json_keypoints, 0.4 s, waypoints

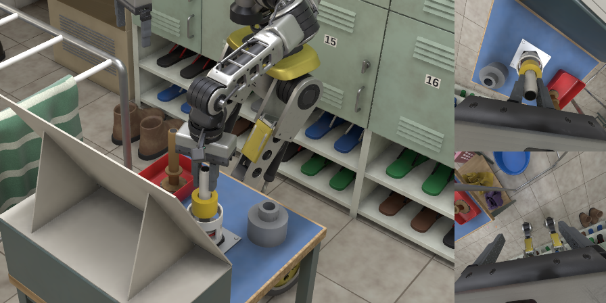R 403 25 246, 0 0 -100, 0 -100 0, 110. L 522 512 163, 0 0 -100, 54 -84 0, 23. Camera 1201 1475 1147, -48 -63 -61, -81 58 4
{"right": {"points": [402.8, 24.8, 366.5, 402.8, 89.7, 246.4, 402.8, -40.3, 246.5]}, "left": {"points": [521.9, 512.6, 283.4, 533.3, 494.4, 163.4, 510.4, 530.6, 163.4]}}

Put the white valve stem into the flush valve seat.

{"right": {"points": [402.7, 24.5, 366.5, 402.7, 89.5, 246.5, 402.7, -40.5, 246.5]}, "left": {"points": [521.7, 512.6, 274.9, 527.2, 504.0, 154.9, 516.4, 521.0, 154.9]}}
